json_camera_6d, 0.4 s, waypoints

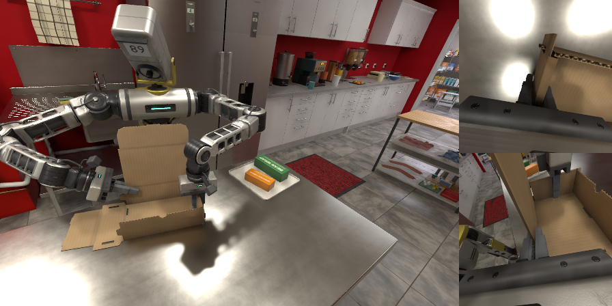R -306 118 687, 82 29 50, 32 49 -81, 3. L -104 176 703, -7 87 50, -94 10 -31, 13. Base. Camera 1495, 8 -87 -49
{"right": {"position": [-0.306, 0.118, 0.687], "rotation": [0.478, -0.822, -0.308, 0.320, 0.490, -0.811], "gripper": 0.003}, "left": {"position": [-0.104, 0.176, 0.703], "rotation": [0.321, 0.490, -0.810, -0.944, 0.101, -0.314], "gripper": 0.013}, "base": [0.000, 0.000, 0.000]}

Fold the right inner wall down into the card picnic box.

{"right": {"position": [-0.305, 0.120, 0.687], "rotation": [0.474, -0.823, -0.314, 0.320, 0.493, -0.809], "gripper": 0.000}, "left": {"position": [-0.104, 0.177, 0.703], "rotation": [0.320, 0.490, -0.811, -0.944, 0.093, -0.317], "gripper": 0.007}, "base": [0.000, 0.000, 0.000]}
